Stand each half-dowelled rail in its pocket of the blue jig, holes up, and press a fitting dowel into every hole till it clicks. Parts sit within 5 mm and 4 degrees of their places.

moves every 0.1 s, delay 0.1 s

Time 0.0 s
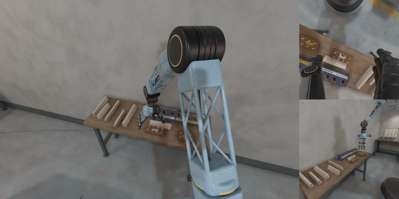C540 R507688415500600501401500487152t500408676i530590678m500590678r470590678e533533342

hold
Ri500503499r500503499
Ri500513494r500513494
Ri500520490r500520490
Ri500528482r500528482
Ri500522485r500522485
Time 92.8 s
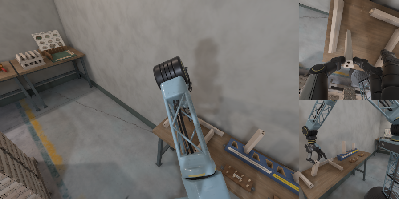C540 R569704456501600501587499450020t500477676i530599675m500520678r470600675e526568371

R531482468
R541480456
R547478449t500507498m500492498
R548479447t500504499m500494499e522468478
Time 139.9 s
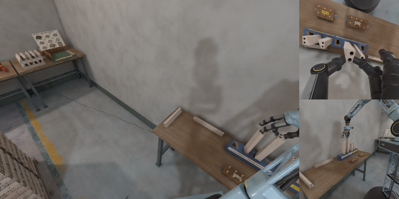C540 R694664370495600503414494551016t500479675i530595676m500519678r470595676e626537299

R508508513
R511507518
R510508518
R506507512
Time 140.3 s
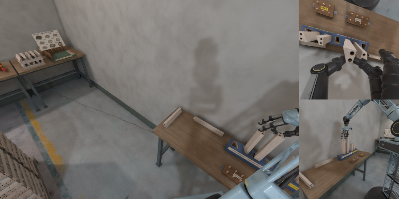C540 R697667376495600503414494551014t500480675i530595676m500517677r470595676e629541302

hold
Rm500489497
R500501499
hold
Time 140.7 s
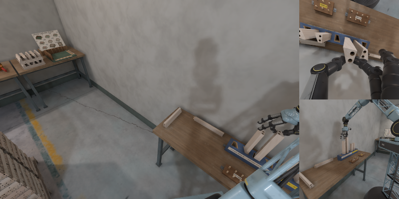C540 R699667378495600503414494551014t500480675i530595676m500518677r470595676e631543304

R500498499
R500495499
R500492499
R500490500
R500489500t500508498m500488496
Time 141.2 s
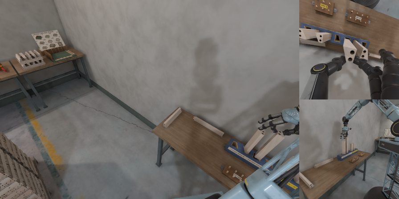C540 R698666378495600503414494551013t500480675i530595676m500517678r470595676e630542304

R500490500
R500493500
R500495500
Rt500509497m500487495
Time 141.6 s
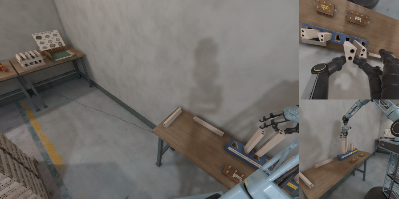C540 R699663378495600503414494551013t500481675i530595676m500517678r470595676e629542303

Rm500492497
R499501500t500504499m500494498
Rt500497503i500530480m500504504r500530481
Rt500499503m500503504
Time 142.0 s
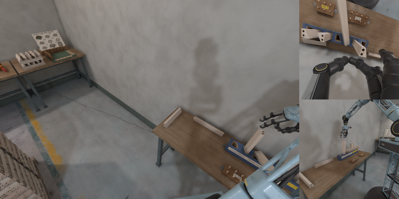C540 R699662378495600503414494551000t500487673i530595676m500507675r470595676e629542303

Rt500501502m500501503
Rt500504501m500497501
Rt500505500
Rt500502499i500501500m500496498r500501499
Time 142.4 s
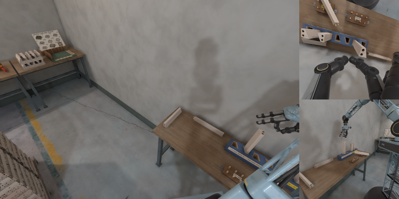C540 R699662378495600503414494551000t500487676i530624657m500509679r470624658e629542303

Rt500506497i500496504m500490495r500498501
Rt500504498i500493506m500493497r500494505
Ri500493506
Ri500495504r500498501
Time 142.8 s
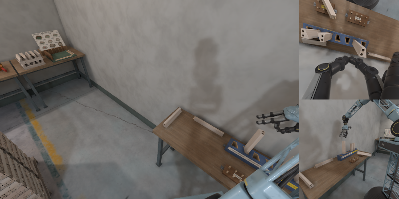C540 R699662378495600503414494551000t500488676i530620661m500508678r470617663e629542303

R499501496t500502499m500496498r500503498
R497505488501501499500t500491500i500502499m500509500r500505496
R493511474501502498500t500477501i500505495m500525501
R489518458502503497500t500471500i500507494m500531500r500505496
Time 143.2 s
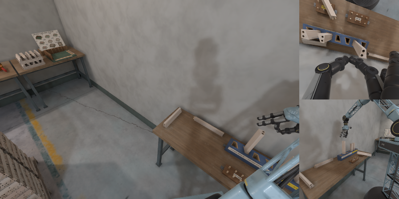C540 R698663376495600503414494551000t500487676i530618663m500509678r470615665e629541302

R486524445503503497500r500505496
R485526439503504497500i500505496r500505496
R485526438503504496500i500503497r500505495
R484526439503504496500i500501499r500504496
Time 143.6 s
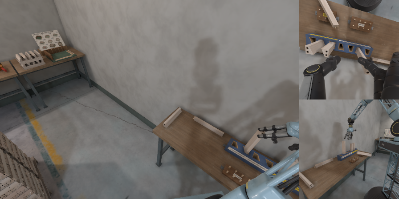C540 R693674353501600507417496556055t500460676i530624658m500538678r470621660e623532289

R484527439503504497500
R485527438503504497500
R485527439503504497500
R484526439503504496500
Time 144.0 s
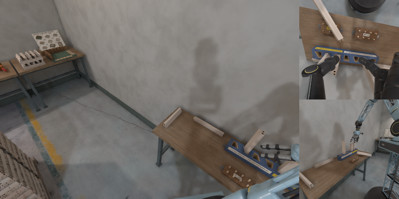C540 R687685328506599512420498560058t500458676i530625657m500539678r470625657e620528277

R484527439503504497500
R484528439503504497500
R485527439503504497500
R485526440503504497500
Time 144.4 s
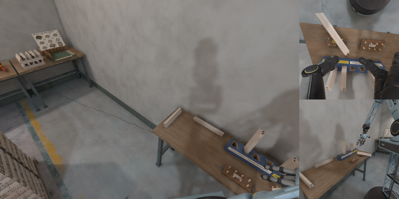C540 R680696303512598515423499564058t500458676i530625657m500539678r470625657e622529262

R486523446503504497500e507508463
R490518461
R494511476500502498500
R497505488500501499500e501502496
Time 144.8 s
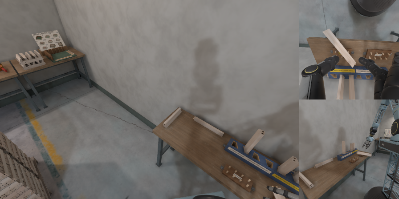C540 R676705284516597518426499568058t500458676i530625657m500539678r470625657e625532250

R498502495
hold
hold
hold
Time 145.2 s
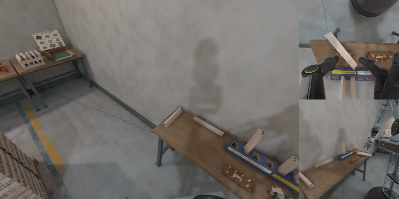C540 R675706282517597518427500568058t500458676i530625657m500539678r470625657e625532250

R496499508501503500500t500503500m500497500
R491499518502507500500t500505500m500495500
R483498536504513501500
R476498550505518501500t500505500m500495500
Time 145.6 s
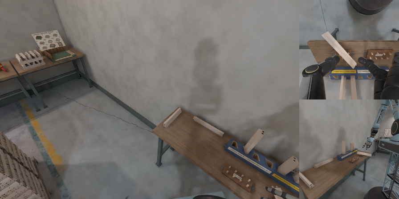C540 R673705287518597519431499573052t500461676i530625657m500536678r470625657e625531251

R471497560507522501500t500502500i500499501r500499501
R468498564508524501500t500506499i500496503m500492498r500495504
R467498564509524502500t500501500i500499500m500499500r500501500e504502525
R466499564509524502500t500504499i500499501m500495499r500499501e508506521
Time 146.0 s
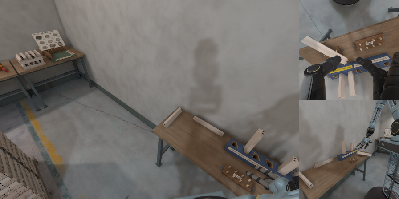C540 R661704311523595522458489590042t500465676i530622659m500530677r470622659e624530264

R466500564510524502500t500499500i500503498m500503501r500503498e513510519
R465501564511524503500e517515520
R464502563512524503500e523520521
R462503561513525503500e527526523
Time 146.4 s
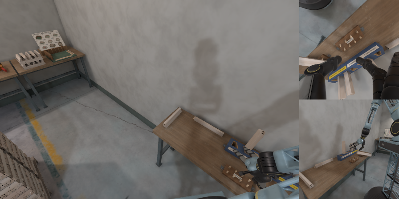C540 R646705340529592526496473596043t500465675i530624658m500532678r470625657e630535277

R459505560513525503500i500501499e532533527
R457506559514524504500e533540533
R454507557515524504500e533545540
R452508554515525504500e530551548
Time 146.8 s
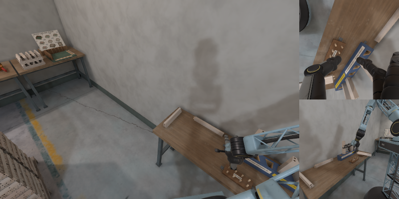C540 R629707364535588532531457585044t500465675i530623658m500532678r470625657e642550292

R449509552516525504500e524556556
R448510550516524504500e516558563
R446512549517523504500e508560569
R445513547517523505500e498562572
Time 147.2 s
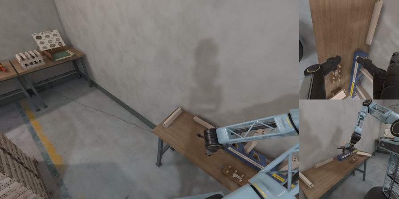C540 R611710383541584536557445561044t500465675i530623658m500533678r470625657e648566309

R445515546518522505500e489562572
R445516546518522505500e480562571
R445517546518521505500e472561568
R445517546519520506500e465560563
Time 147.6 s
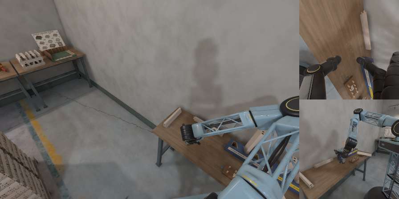C540 R588716402547577542576440525044t500465675i530623658m500533678r470625657e644591338

R446518545519520506500e462558557
R447519546519519506500e457557552
R447520547519518507500e453555546
R447520546519517507500e449553541
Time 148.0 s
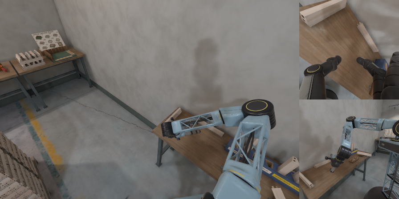C540 R564724423554569547583447482044t500465675i530623658m500533678r470625657e624621366

R447520546520517507500
R448519547520516507500
R450519546520515507500e445544526
R453518543519514507500
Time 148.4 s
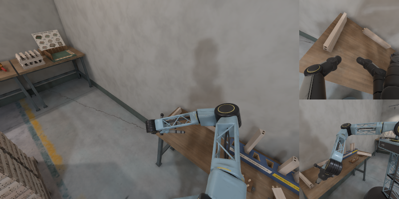C540 R545730440559563551580462453044t500465675i530623658m500533678r470625657e608635377

R463516534515510506500
R475512525511506504500
R490510515507502503500
R500511509504500501500
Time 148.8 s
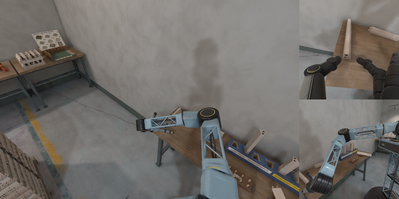C540 R531737453562557553574479436044t500465675i530623658m500533678r470625657e588650384

R504510505
R504506503
hold
hold
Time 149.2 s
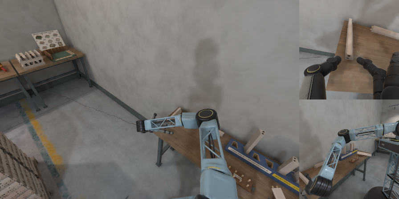C540 R533740454562557554574480436044t500465675i530623658m500533678r470625657e588651383

hold
hold
R505505504500500501500
R511510507
R515514511e508508496
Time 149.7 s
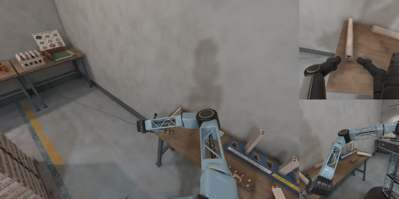C540 R535742456562557554574480436044t500465675i530623658m500533678r470625657e589652383

R515514512
R513513511
R510509509t500501500m500499500
R507506506t500504500m500495500
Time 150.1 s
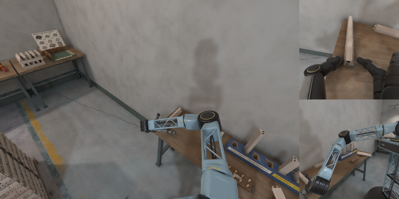C540 R540746460562557554574480436044t500465675i530623658m500533678r470625657e591654382

R504504503
Rt500504500
Rt500504500m500495500
Rt500504500
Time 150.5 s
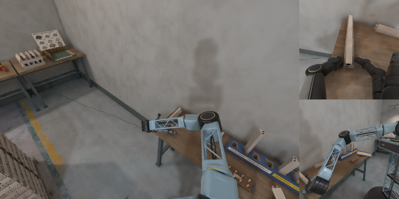C540 R541748461562557554575480436036t500469675i530623658m500528678r470625657e591654382

Rm500496500
Rt500504500m500496500
Rm500496500
Rt500504500m500496500
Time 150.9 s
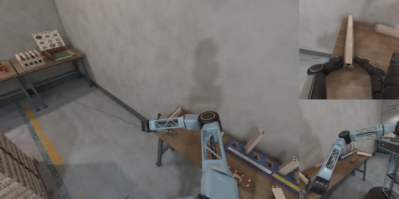C540 R541748461561557554575480436027t500473675i530623658m500523678r470625657e591654382

Rm500500501
Rt500502500i500501499m500496499r500499501
Rt500504499i500498502m500491497r500496504
Rt500507498i500493506m500486495r500491507
R500498501499500501500i500491508r500491507
R500497501t500509497i500490508m500486495r500492506
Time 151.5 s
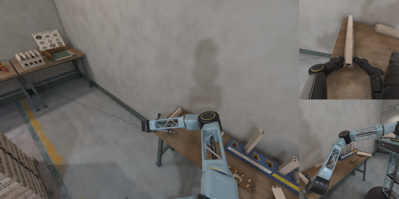C540 R541748461561557554575480436023t500475676i530619662m500521678r470619662e591654382

R500495501499500501500i500492506r500492506
R501494500498500501500i500493505m500486495r500492505
R501487501496500503500t500509497i500496503r500492505
R502481501494500506500r500492505
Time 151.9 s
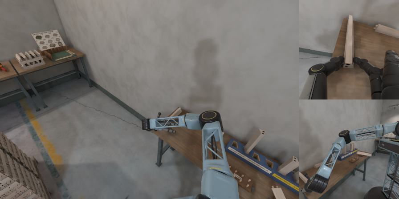C540 R541745461560561552575480437022t500475675i530609670m500520678r470608669e593652381

R502474503492500507500r500492505
R503470504490500508500r500492505e520483494
R504464506488500510500e523482492
R506460507487500512500
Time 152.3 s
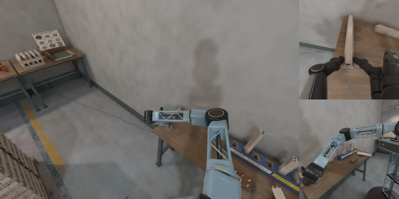C540 R542736462554571545577481439022t500475675i530608670m500520678r470600674e599647380

R508457509486500512500
R509458510485500513500
R510458512484500513500e512484495
R511460513485500513500e509489496
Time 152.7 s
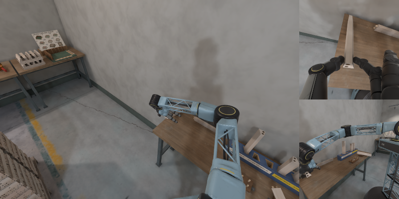C540 R545718466538589527581483443022t500475675i530608670m500520678r470599675e608637377

R510465513486500512500
R509472511489500510500
R507481507492500507500
R504490504
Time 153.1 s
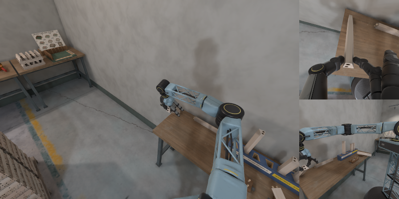C540 R548706470524596512583485446022t500475675i530608670m500520678r470599675e609633376

R501495502498500501500
R501496501499500501500
hold
hold
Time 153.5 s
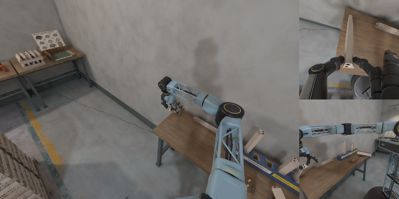C540 R549704470523597509583486447022t500475675i530608670m500520678r470599675e608633377

hold
R501497501498500501500
R502493503497500502500
R504487506494500505500
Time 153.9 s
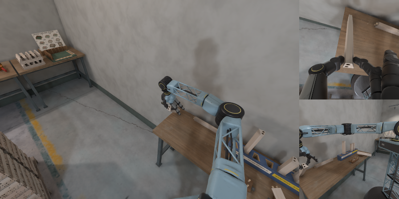C540 R549704470522597508583486447022t500475675i530608670m500520678r470599675e608633377

R506482508491500508500
R510477511488500510500
R512476513487500511500
R511478513487500510500
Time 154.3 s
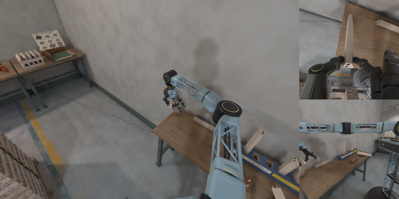C540 R552695474508599492585489449022t500475675i530608670m500520678r470598675e603631379

R510482512489500509500
R509484511493500507500
R511485512496500506500
R513485515500499504500
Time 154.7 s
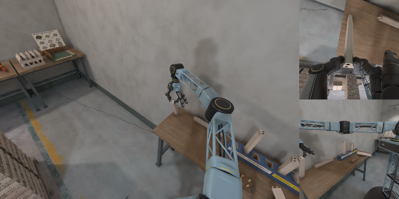C540 R556688479497598481586493450022t500475675i530608670m500520678r470598675e594629383

R515487517502499504500
R513491514502499503500
R510495509
R504495505501500500500
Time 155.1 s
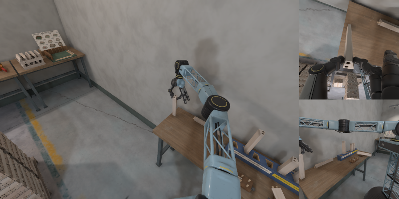C540 R561685485492598482587498451022t500475675i530608670m500520678r470598675e590627384

R501494502
R500491500
R500491500
R500491500
